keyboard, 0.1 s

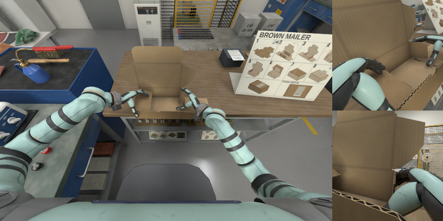R 71 468 362, -77 56 31, 2 -47 88, 81, tips 25 -6 104, 16 99 98, 3 88 105. L -109 430 302, 56 82 -11, -33 11 -94, 81, tips 13 17 99, 18 -96 100, 4 -96 101. Base. Head 0 50. Camera 1354, 0 84 53, 100 0 0

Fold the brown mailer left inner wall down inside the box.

L> a1 f3 k2 q1 j3
